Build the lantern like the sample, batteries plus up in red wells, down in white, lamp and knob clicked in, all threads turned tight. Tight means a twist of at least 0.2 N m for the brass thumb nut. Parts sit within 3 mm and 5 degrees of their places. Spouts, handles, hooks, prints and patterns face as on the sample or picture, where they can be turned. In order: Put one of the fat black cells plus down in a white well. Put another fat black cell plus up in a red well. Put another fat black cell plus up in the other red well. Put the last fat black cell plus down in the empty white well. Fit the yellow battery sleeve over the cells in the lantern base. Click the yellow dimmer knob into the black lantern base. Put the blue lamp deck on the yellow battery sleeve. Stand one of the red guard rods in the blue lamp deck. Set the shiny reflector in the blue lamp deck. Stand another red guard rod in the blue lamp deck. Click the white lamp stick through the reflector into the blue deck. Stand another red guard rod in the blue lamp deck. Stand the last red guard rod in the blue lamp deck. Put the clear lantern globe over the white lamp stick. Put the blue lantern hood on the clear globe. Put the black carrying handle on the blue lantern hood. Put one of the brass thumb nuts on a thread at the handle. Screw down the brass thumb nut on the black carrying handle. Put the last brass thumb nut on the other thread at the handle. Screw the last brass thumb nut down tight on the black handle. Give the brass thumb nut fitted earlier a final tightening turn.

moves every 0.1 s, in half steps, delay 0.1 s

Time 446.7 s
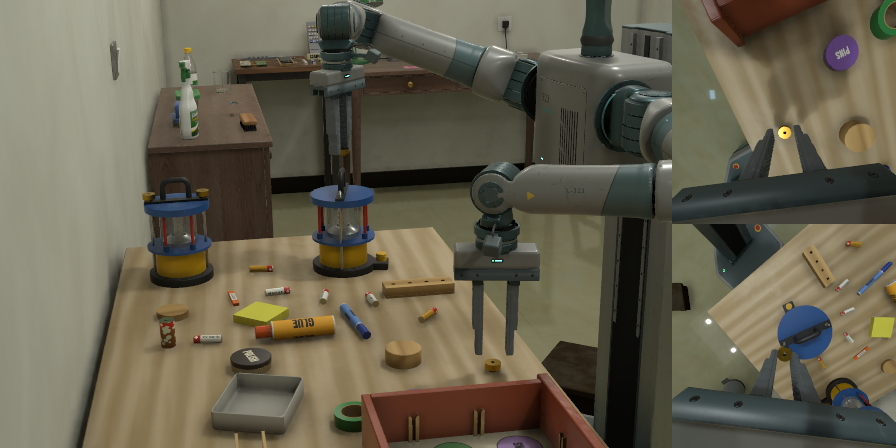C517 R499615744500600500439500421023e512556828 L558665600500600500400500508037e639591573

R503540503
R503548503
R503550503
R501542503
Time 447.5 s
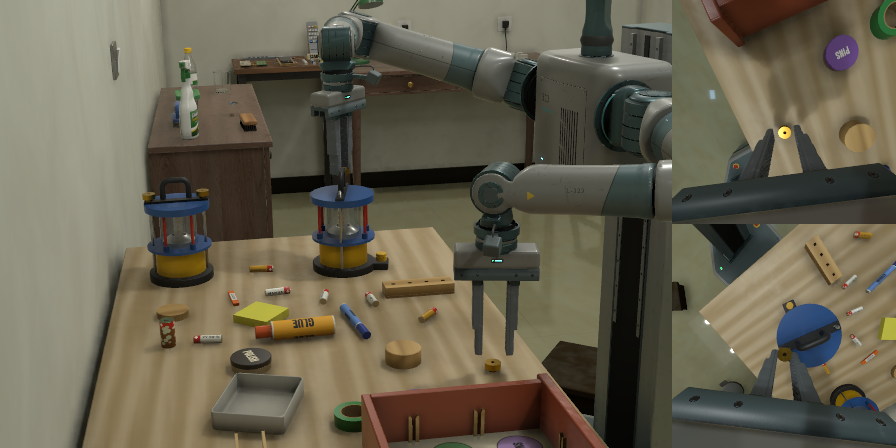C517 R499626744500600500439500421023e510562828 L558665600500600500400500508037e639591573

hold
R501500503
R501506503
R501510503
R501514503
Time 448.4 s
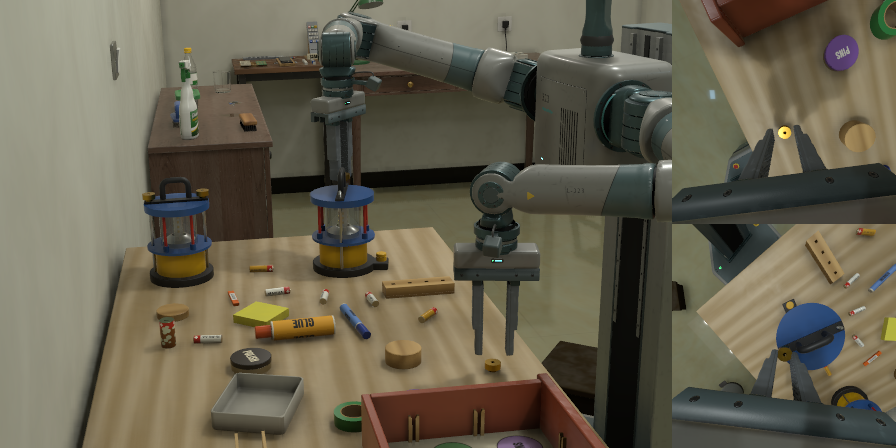C517 R499629744500600500439500421023e510563828 L558665600500600500400500508037e639591573

R503510503
R502510501
hold
R501498503
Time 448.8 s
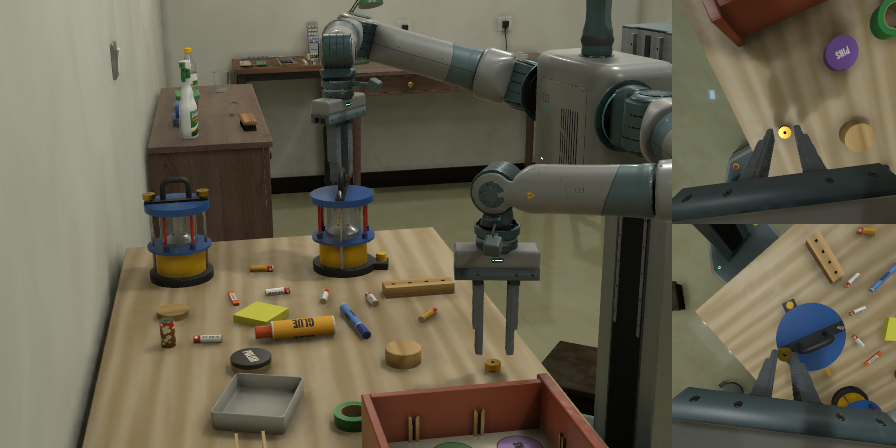C517 R499630744500600500439500421023e510563828 L558665600500600500400500508037e639591573

hold
hold
hold
hold
hold
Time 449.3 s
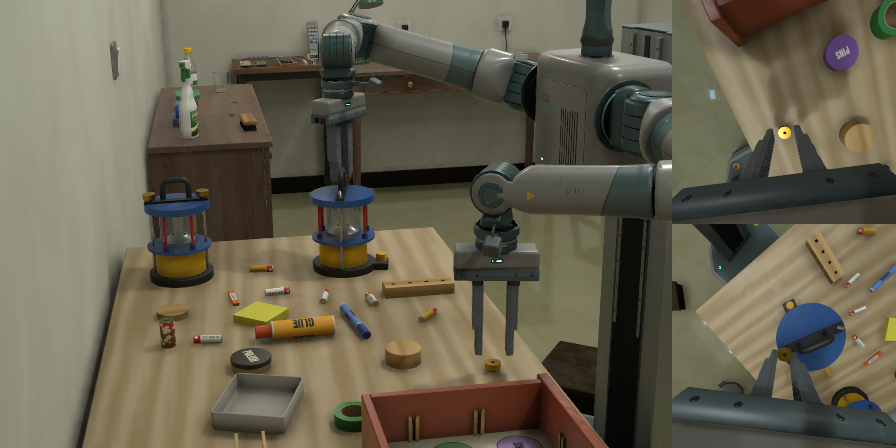C517 R499630744500600500439500421023e510563828 L558665600500600500400500508037e639591573

hold
R505498504500546500508
R507498505500590500500
R510500506500626500500e507478503
R510498506500640500500e508474501
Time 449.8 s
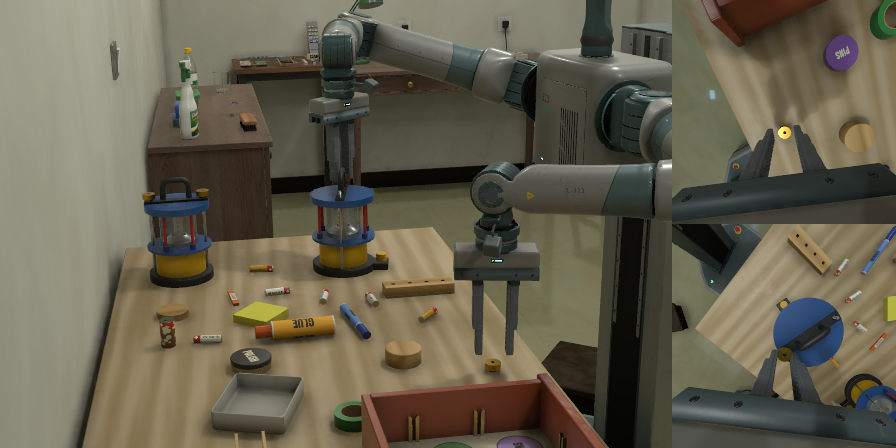C517 R499630744500600500419500441024e510563829 L558665600500600500400500508037e639591573

R511500504500644500500e509472499
R512500502500646500500e508474497
R513498501500644500500e507472492
R511498498500644500500e507472492
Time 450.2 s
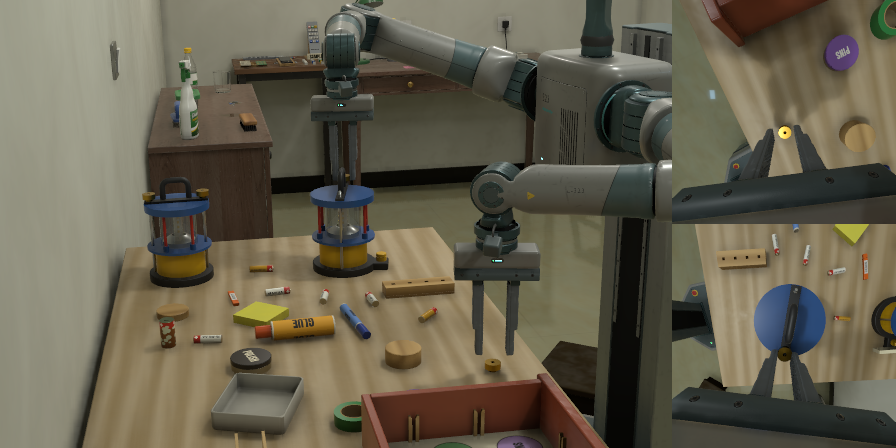C517 R501630745500600500401500516024e512558829 L558665600500600500400500508037e639591573

R510498495500644500500e506472490
R510498495500636500500e507472488
R508498497500600500500
R505500498500552500510
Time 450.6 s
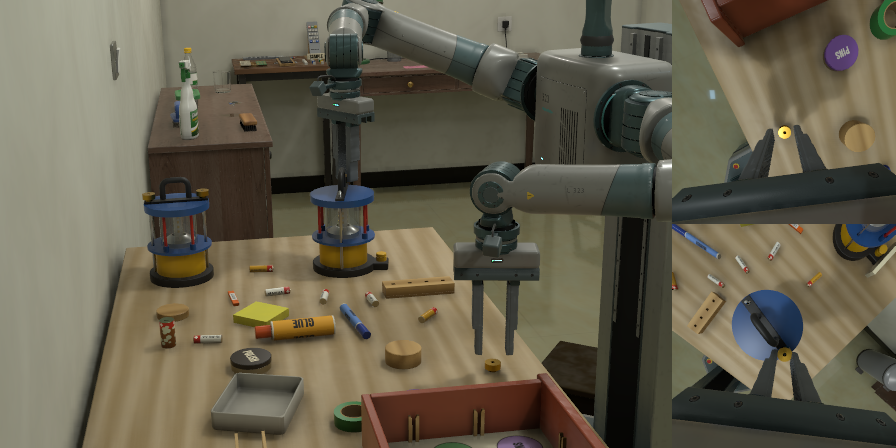C517 R502630744500600500441500581024e513553828 L558665600500600500400500508037e639591573

R501498503500480500508
R497498507500418500500
R494498510500376500500e491530507
R492500510500360500500e490532509
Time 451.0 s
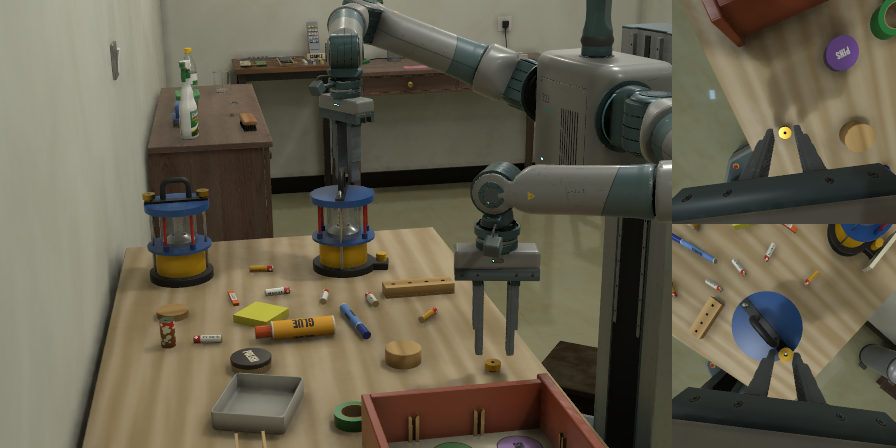C517 R502630744500600500432500574032e513553828 L558665600500600500400500508037e639591573

R491500507500354500500e490530505
R492498503500354500500e490530503
R490500503500352500500
R491498501500352500500
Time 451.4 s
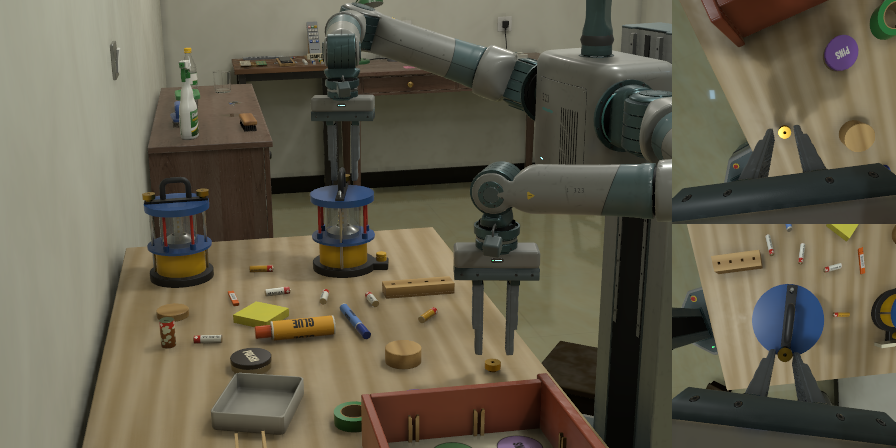C517 R501630745500600500400500502032e512558829 L558665600500600500400500508037e639591573

R492500499500352500500e490528494
R493498497500362500500e490524492
R496498499500398500500e492518493
R498498499500450500489
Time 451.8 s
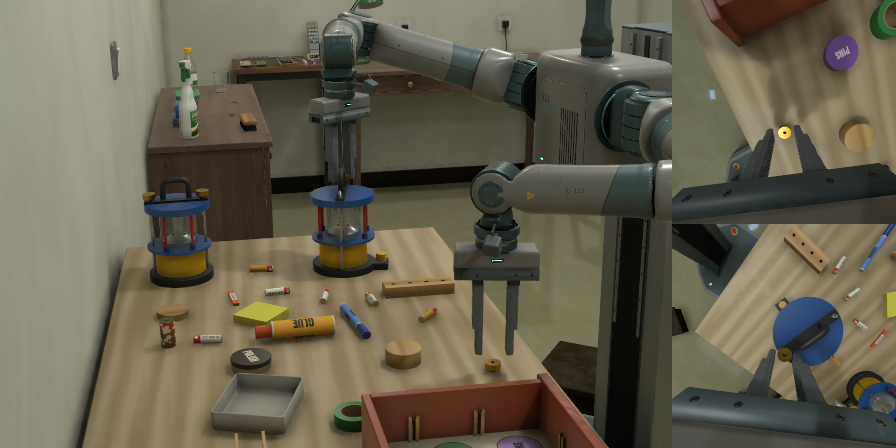C517 R499630744500600500429500430032e510563829 L558665600500600500400500508037e639591573

R503498503500522500500
R506500507500582500500e504488501
R508500507500622500500e507478503
R510500506500640500500e509472504
